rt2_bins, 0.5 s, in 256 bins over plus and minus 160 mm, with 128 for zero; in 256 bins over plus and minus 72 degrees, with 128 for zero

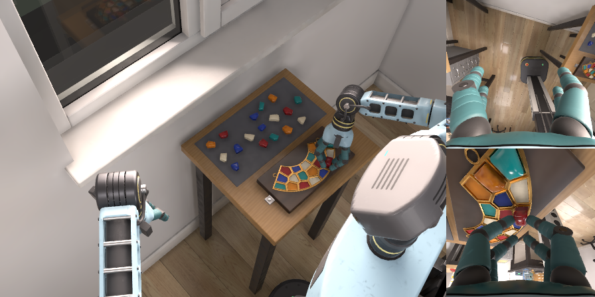R 258 -355 53, -12 39 -91, -96 -29 0, 16, tips 19 -16 131, 19 16 131, -19 12 130, -19 -12 130. L 457 219 389, 0 0 -100, 0 -100 0, 112, tips 19 66 131, 19 -66 131, -19 -66 131, -19 66 131. Base. Camera 131 406 1366, 27 -41 -87, -81 -58 2

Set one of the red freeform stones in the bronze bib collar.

0 126 129 126 128 128 124 252 128 128 128 128 128 128 128 128 128 128 128 128 128 128 128 128 128 128 0 128 128 128 128 128 128 128 128 128 128 128 128 128 128 128
